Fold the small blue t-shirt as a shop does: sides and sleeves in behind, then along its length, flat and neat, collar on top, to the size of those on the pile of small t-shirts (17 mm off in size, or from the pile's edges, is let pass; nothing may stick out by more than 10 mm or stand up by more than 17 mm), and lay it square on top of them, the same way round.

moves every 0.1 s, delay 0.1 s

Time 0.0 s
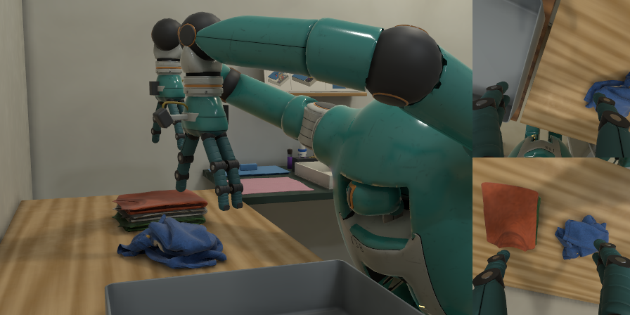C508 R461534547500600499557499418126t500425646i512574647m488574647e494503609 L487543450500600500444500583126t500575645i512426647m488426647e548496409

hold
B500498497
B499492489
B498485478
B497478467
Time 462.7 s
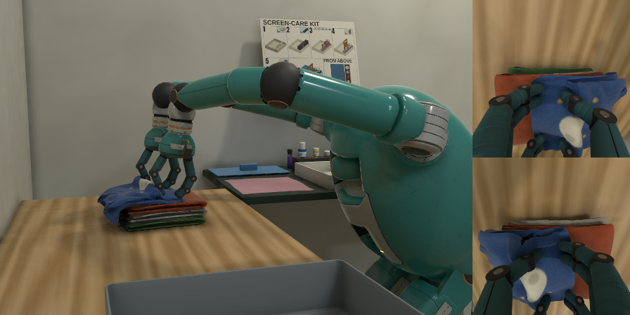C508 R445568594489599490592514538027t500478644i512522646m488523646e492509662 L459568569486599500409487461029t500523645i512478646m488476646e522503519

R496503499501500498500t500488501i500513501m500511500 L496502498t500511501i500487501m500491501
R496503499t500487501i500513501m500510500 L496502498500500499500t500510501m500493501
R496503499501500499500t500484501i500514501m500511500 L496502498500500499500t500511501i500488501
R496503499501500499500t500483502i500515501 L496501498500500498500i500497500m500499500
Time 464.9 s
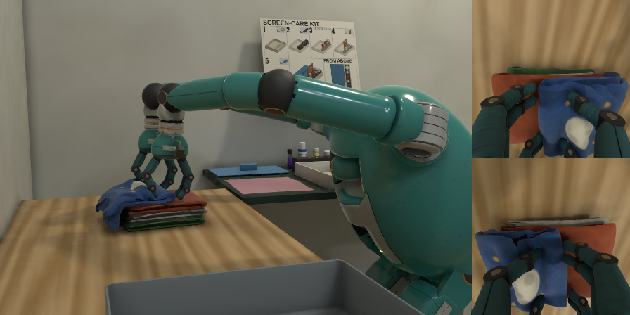C508 R444569593499600494592503538033t500475645i512525646m488525647e490511655 L457569568495600503408497461046t500533645i512470647m488470647e521508523

Rt500498501 L498502499t500494499i500506499m500505499
L497502499t500496501i500504500m500505500
Rt500498501 L497503499t500496501i500503500
Rt500502499i500497499m500497499 L498502499t500497501i500503500m500504500
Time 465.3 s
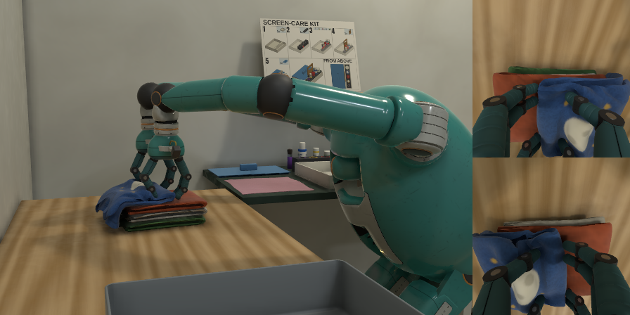C508 R444568593502600495593501538034t500474645i512525647m488526647e490511654 L456569568498600505408500461038t500529645i512474646m488474646e520509525

R498504500t500509497i500493498m500493498 L498503499t500496500i500503500
R497504499t500514496i500489497m500489497 L497503499t500494499i500505499m500505499
R497503499t500514496i500489497m500489497 L497503499t500488497i500509498m500509498
R498502500t500511497i500491498m500491498 L497503499t500484495i500513496m500513496
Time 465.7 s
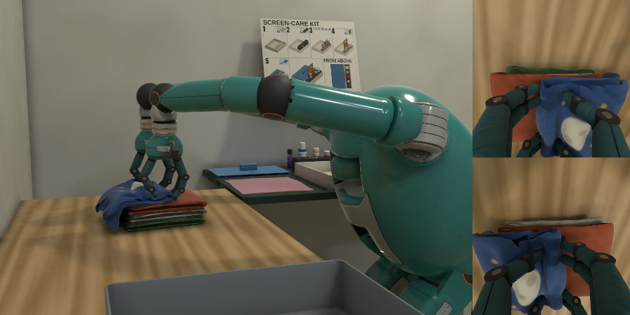C508 R443569593502600495592500538017t500484642i512517645m488518644e490512653 L455569567497600505408499461029t500524645i512478646m488478646e520509526

R497501500t500508498i500493499m500493499e500497495 L498502499t500486496i500511497m500511497
R497501499t500507498i500493499m500494499 L498501499t500490497i500509498m500509498
R497501498m500493499 L497501498t500493498i500507499m500508499
R497501499500500501500t500507498i500493498m500493498 Lt500493498i500507499
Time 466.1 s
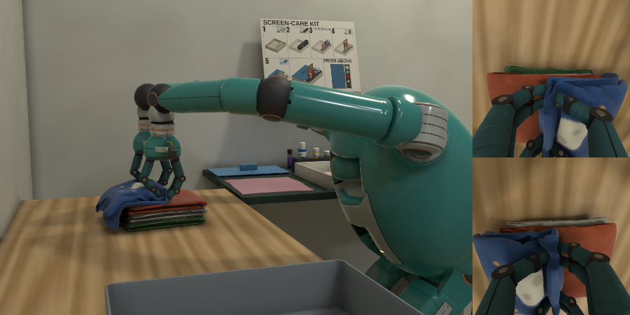C508 R442569592502600495593500538006t500490641i512513644m488513644e490511651 L454569567498600505408500461008t500512642i512487644m488487644e520510527

R497501499499500502500i500492498m500492498 L497502499499500502500t500492498i500508498m500508498
R497500499498500504500t500508498 L497501498498500505500t500492497m500509497
R497500499497500507500t500508497 L497500498497500508500t500492497i500509497
R497500499496500511500i500491497m500491497 L497500498495500511500t500491497m500510497
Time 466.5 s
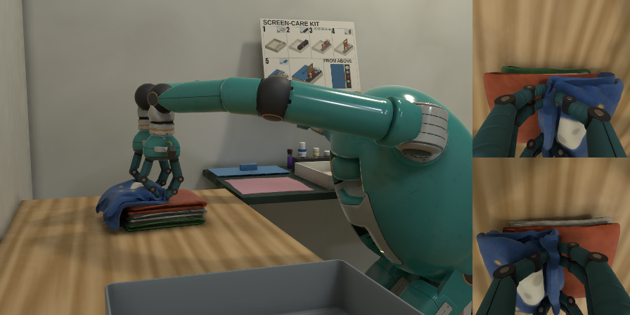C508 R441569592498600493592504538005t500490642i512512645m488513645e490510654 L453569567493600503408495462006t500511642i512488645m488488645e520508524

R498501499494501515500t500509496 L497501499494499514500
R499501500494501513500m500491497 L499501500495499512500t500490496
Li500509498
Rm500491497 L499501499499500502500i500509497m500509497
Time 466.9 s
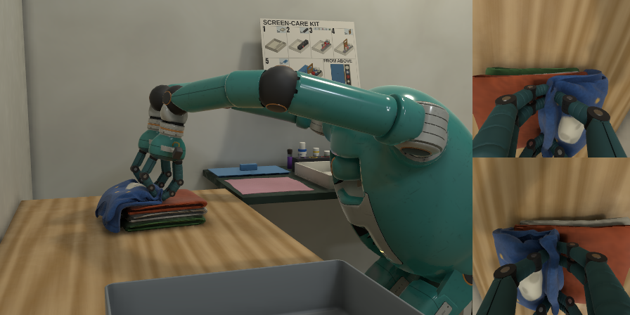C508 R440569592480597486590524536004t500490643i512511645m488512645e492510663 L452569566477597496411477462006t500512643i512489645m488489645e522504520

Rt500510496i500491497 L499501499t500489495
R500500500 L500500500m500510497
R500499500 L500499500
R500498500m500490497 L499498500i500509497
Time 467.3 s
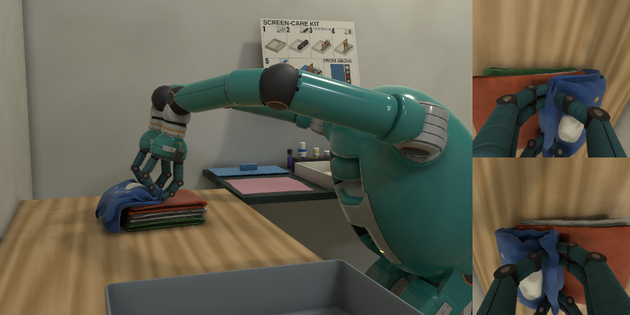C508 R440569592480597486590523536004t500490643i512511645m488512645e492510662 L452569566476597495411476462005t500512644i512490645m488489645e522503520

R500496500 L499496500t500488495
R500496500t500511495 L500497500
Ri500490496
L500500500
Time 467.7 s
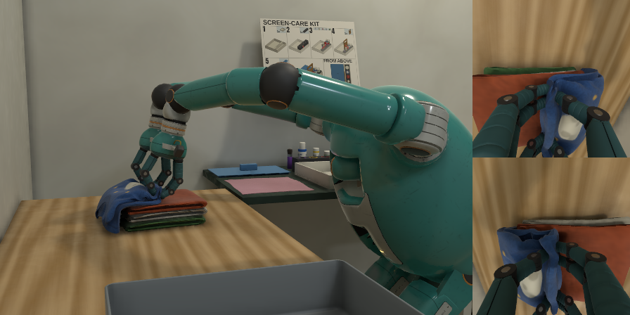C508 R440567592480597486590523536004t500490643i512511645m488511645e492509663 L452568566476597495411476462005t500512644i512490645m488490645e522503520

Li500509496m500510496
hold
R501500501 L501500500
R503500502 L503500501
R505500502 L505500502
R505500502 L506499502
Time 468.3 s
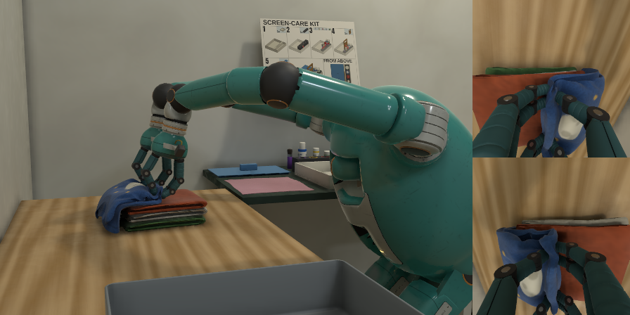C508 R441567592480597486590523536004t500490643i512511645m488511646e492509664 L453568567476597495411476462005t500512644i512490645m488490645e522502520

R505500502 L505499502
R505500502 L505500502
R505500503 L505500502
R506499503 L506500502
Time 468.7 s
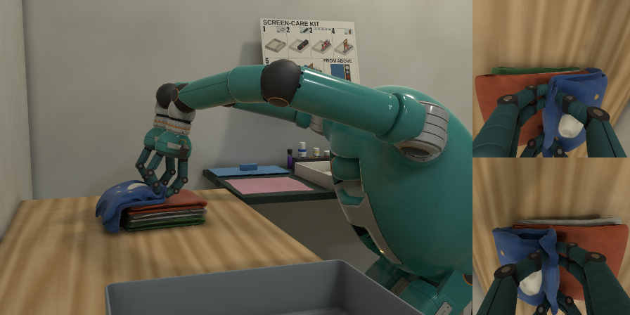C508 R443567593480597486590523536004t500490643i512511645m488511646e493509666 L455567567476597495411476462005t500513644i512490645m488490645e523501519

R506499503 L506500503
R505499502e503495505 L506500502
R505500502 L505499502
R505500502 L505499502
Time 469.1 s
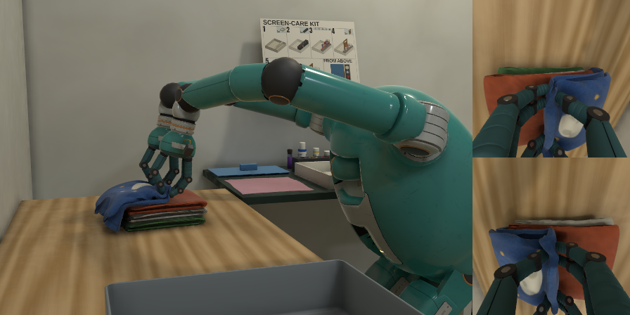C508 R446567594480597486590524536004t500490643i512510645m488511646e494507667 L458567568476597495411476462005t500513644i512490645m488490645e523500518

R506500503 L506500503
R506499503 L505500502
R505499502 L505499502
R505499502 L506499502
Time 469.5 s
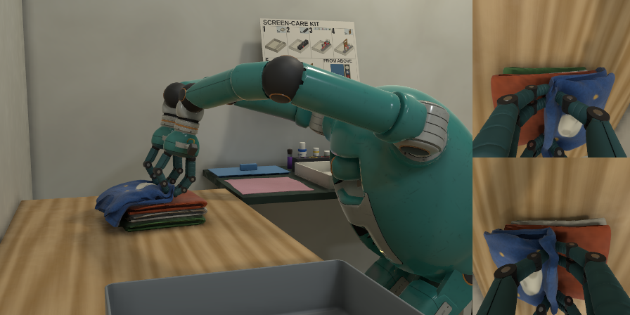C508 R448567595480597486590523536004t500490643i512510645m488511646e494507669 L460567569476597495411476462005t500513644i512490645m488490645e524499517

R505500503 L506499502
R505500503 L505500502
R506500502 L505500503
R505499502 L505500502
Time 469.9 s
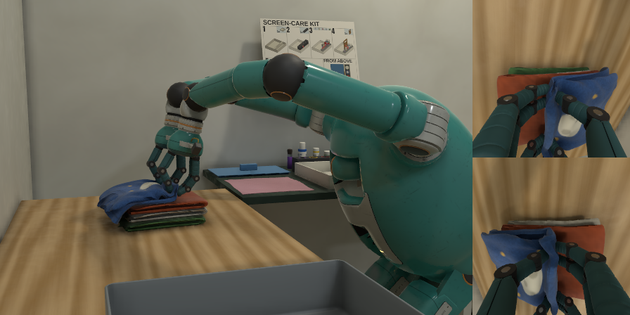C508 R451567596480597486590523536004t500490643i512510645m488511646e495507671 L462567570476597495411476462005t500513644i512490645m488490645e524498517

R505499502 L506500502
R505500503 L506500502
R505500503 L505499502e502495500
R506500503 L505499502e502495500
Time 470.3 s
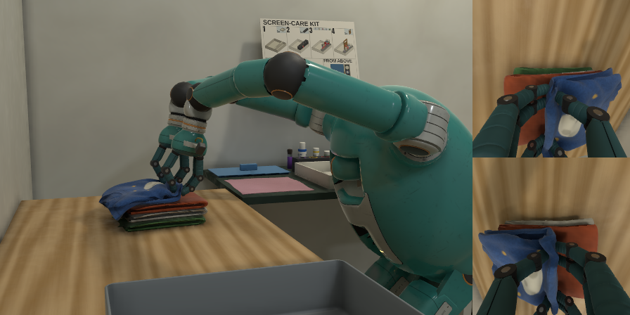C508 R453567597480597486590523536004t500490643i512510645m488511646e496506673 L465567571476597495411476462005t500513644i512490645m488490645e525497516

R505499502 L504499502e502496500
L502500501
L501500500
hold
hold
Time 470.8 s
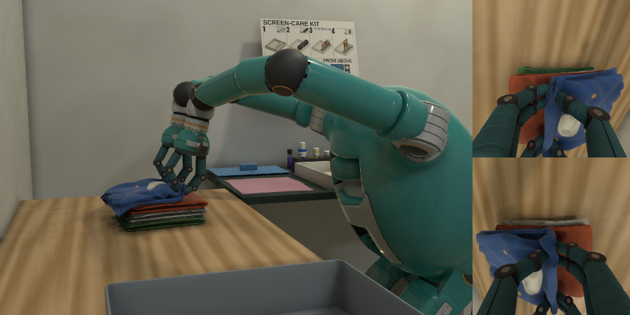C508 R454566598481597486590523536004t500490643i512510645m488511646e496506674 L466567572476597495411476462005t500513644i512490645m488490645e525496517

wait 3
R502500501 L502500501
R504500502 L504500501
R505500502 L504500502
R505500502500500501500 L504500502
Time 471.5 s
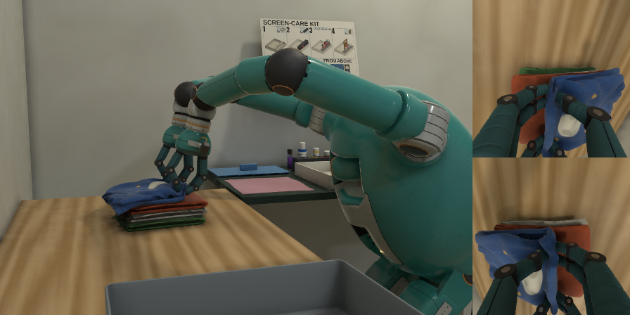C508 R455566598481597486590523536004t500490643i512510645m488511646e497506674 L467567572476597495411476462005t500513644i512490645m488490645e525496516

R505500503 L504500502
R506500503 L504500501
R506500502 L505500501
R505500502 L505500501
